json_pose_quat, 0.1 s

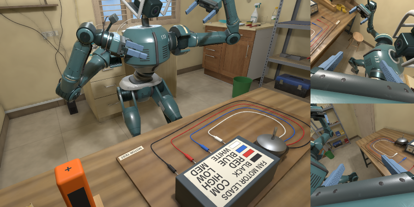R 380 -177 286, 25 89 -39, 96 -29 -4, 110. L 242 182 385, 0 -83 -56, -93 -20 30, 110. Base. Camera 1063 -449 460, -79 37 -49, 44 90 -4
{"right": {"position": [0.380, -0.177, 0.286], "rotation": [0.342, -0.675, -0.491, -0.432], "gripper": 0.110}, "left": {"position": [0.242, 0.182, 0.385], "rotation": [0.389, 0.728, -0.499, 0.264], "gripper": 0.110}, "base": [0.000, 0.000, 0.000]}

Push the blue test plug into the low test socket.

{"right": {"position": [0.381, -0.176, 0.286], "rotation": [0.342, -0.675, -0.491, -0.431]}, "left": {"position": [0.243, 0.183, 0.384], "rotation": [0.390, 0.728, -0.499, 0.263]}, "base": [0.051, 0.002, 0.070]}
